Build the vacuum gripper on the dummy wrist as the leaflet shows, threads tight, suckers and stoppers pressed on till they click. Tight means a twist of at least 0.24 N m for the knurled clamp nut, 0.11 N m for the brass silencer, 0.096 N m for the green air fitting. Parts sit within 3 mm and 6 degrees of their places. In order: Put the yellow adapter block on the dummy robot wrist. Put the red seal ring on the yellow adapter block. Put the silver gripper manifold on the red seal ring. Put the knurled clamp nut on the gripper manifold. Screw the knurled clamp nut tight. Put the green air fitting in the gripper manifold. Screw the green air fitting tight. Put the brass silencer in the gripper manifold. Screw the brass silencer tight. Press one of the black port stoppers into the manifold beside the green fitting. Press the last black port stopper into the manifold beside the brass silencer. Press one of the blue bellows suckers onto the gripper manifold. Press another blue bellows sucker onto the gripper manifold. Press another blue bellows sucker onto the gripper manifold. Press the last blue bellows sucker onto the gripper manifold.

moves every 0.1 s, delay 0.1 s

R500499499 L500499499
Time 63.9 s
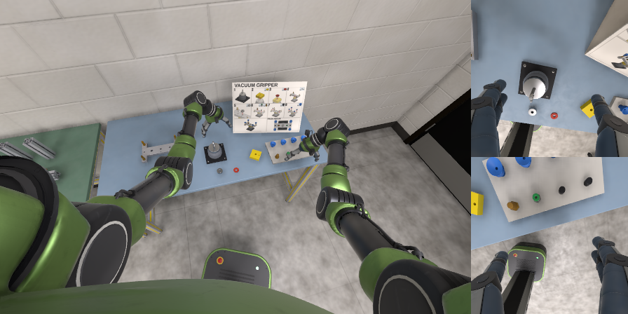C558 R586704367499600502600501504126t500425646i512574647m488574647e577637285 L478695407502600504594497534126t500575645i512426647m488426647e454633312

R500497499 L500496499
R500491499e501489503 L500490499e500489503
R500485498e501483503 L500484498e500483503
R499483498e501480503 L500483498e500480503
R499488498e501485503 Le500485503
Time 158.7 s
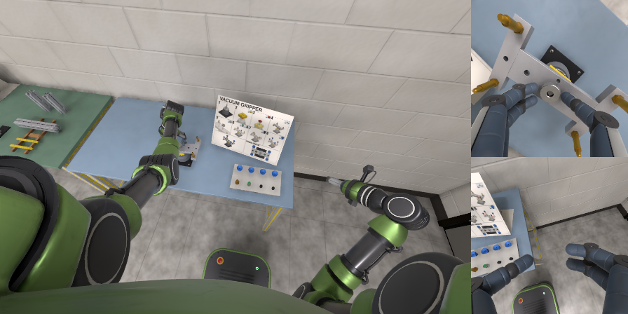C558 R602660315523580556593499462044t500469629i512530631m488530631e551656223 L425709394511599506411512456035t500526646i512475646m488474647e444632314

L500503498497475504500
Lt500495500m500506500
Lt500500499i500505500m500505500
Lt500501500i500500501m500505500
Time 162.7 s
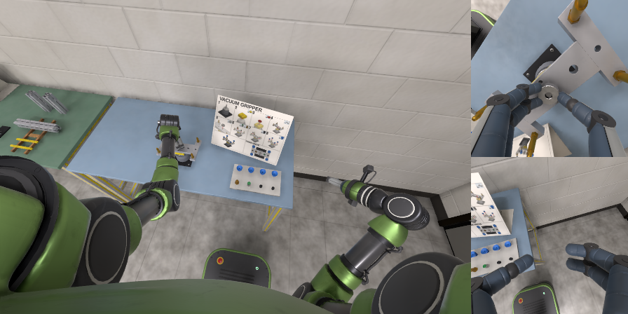C558 R602660314523580556593499462044t500469629i512530631m488530631e551656223 L425711394503600495450506587021t500520644i512480646m488484646e443644296

L496498498500505500500
L496498498500505500500
L496498498500505500500
L496498498500505500500
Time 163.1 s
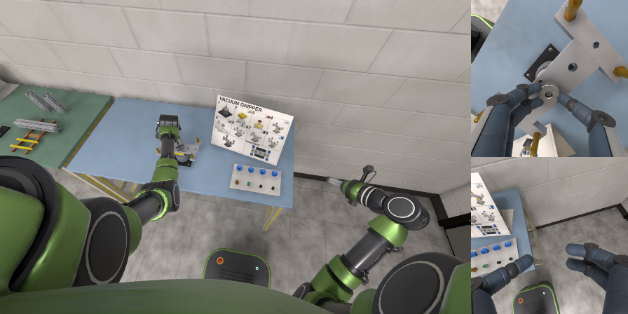C558 R601660314523580556593499462044t500469629i512530631m488530631e550656223 L426711394503600495455506589020t500520644i512480646m488485646e443644296

L495498498500504500500
L495498498500504500500
L495498498500504500500t500475489i500525489m500518491
hold
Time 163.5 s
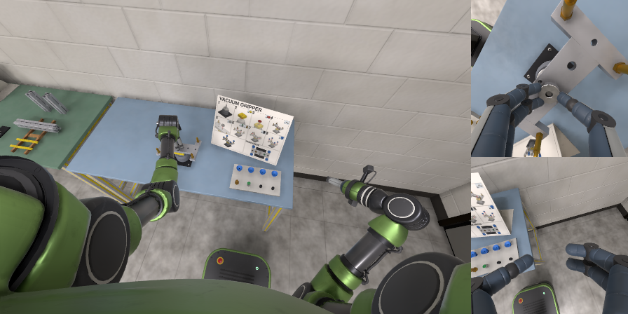C558 R601660314523580556593499462044t500469629i512530631m488530631e550656223 L426711394502600495459506591020t500520644i512480646m488486646e443645296

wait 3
Lt500487495i500513495m500509496
Lt500501500i500501500m500501500
Lt500502500i500499500m500499500
Lt500503500i500498500m500498500
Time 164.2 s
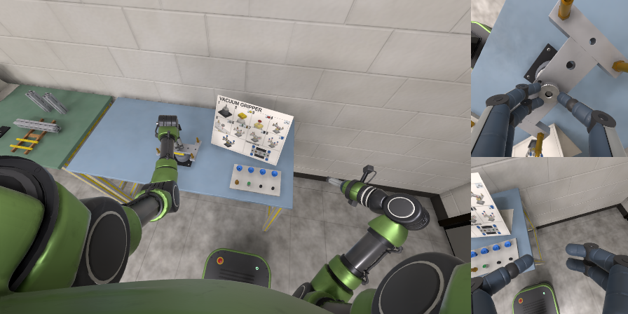C558 R601660314523580556593499462044t500469629i512530631m488530631e550656222 L426711394502600495461506592021t500520644i512479647m488485646e443645295

Lt500503500i500497500m500497499
hold
Lt500502500
Lt500499500
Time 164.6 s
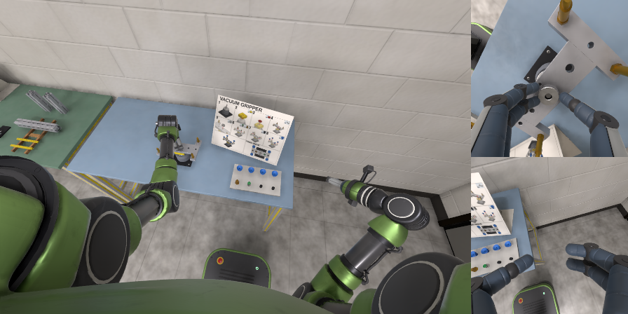C558 R602660315523580556593499462044t500469629i512530631m488530631e551656223 L425710394502600495461506592030t500524644i512476647m488478647e443645296

L500500500m500503499
Lm500504499
Lm500505499
hold
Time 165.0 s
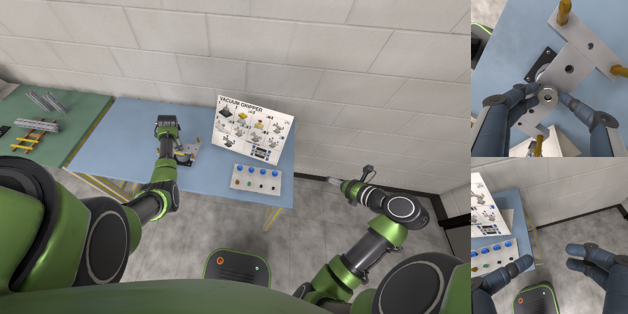C558 R602660315523580556593499462044t500469629i512530631m488530631e551656223 L425710394502600494461506592030t500523644i512475647m488478646e443645296

Lm500506499
hold
L500499500501498500500m500506498
L501499500501489500500m500507498
L501499500500477500500
L501499500500459500500
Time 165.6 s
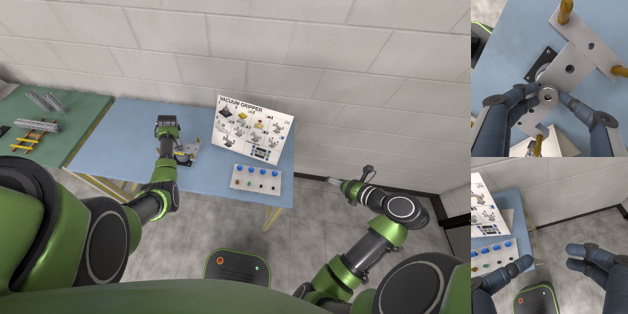C558 R602660315523580556593499462044t500469629i512530631m488530631e551656223 L425710395502600495459506591029t500523644i512475647m488478646e443645296

L500499500500446500500m500507498
L499499500501445500500m500506498
L498500499501454501500
L498499499500470501500
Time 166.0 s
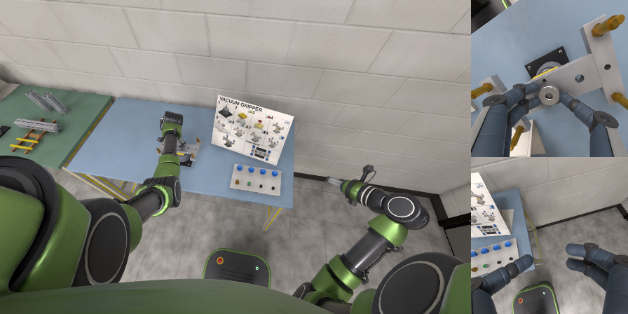C558 R602660315523580556593499462044t500469629i512530631m488530631e551656223 L426711394506600496421507561028t500523644i512475647m488481646e445642300

L498499498500484501500t500503501i500505499m500500501
L499499499i500506500m500498501
Lm500498501
Li500500499
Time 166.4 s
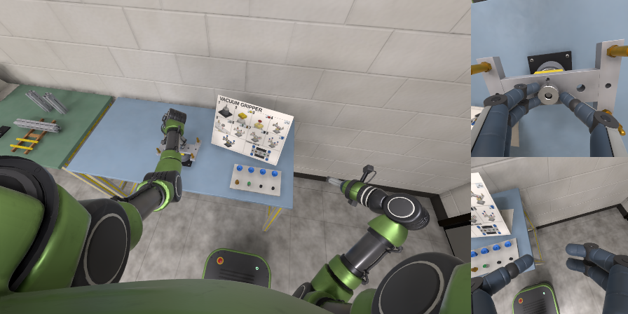C558 R602660315523580556593499462044t500469629i512530631m488530631e551656223 L425711394506600499408506538029t500525645i512478647m488480646e445640303

Lt500490497i500508497m500509498
Lt500479492i500516494m500517494
Lt500472487i500523491m500523490
Lt500477489m500521491
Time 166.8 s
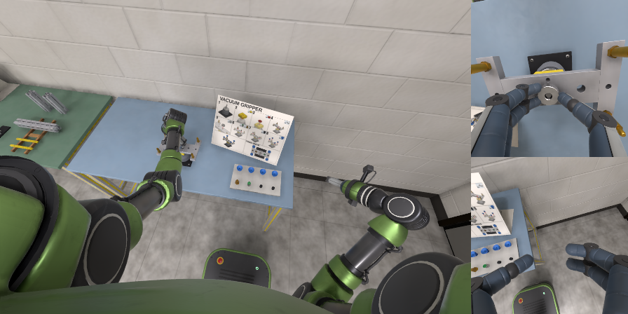C558 R602660315523580556593499462044t500469629i512530631m488530631e551656223 L425711394505600498408506538021t500520643i512480646m488482646e445640303

Lt500477489i500522491m500522491
L499498499500504500500t500477490
L499498499500508500500
L499498498500511500500
L499498498500512500500
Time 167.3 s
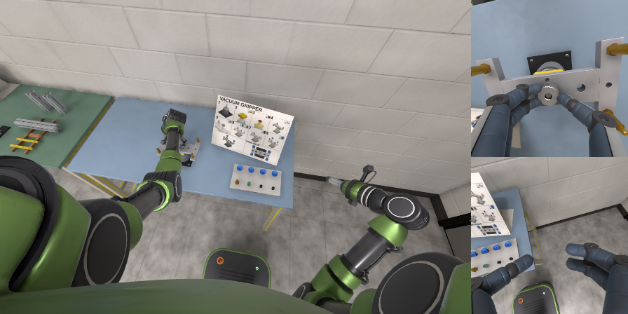C558 R602660315523580556593499462044t500469629i512530631m488530631e551656223 L425711394506600498409506542021t500519643i512480646m488482646e445640303

L499498498500512500500
L499498498500511500500
L499499498500510500500
L499499498500509500500
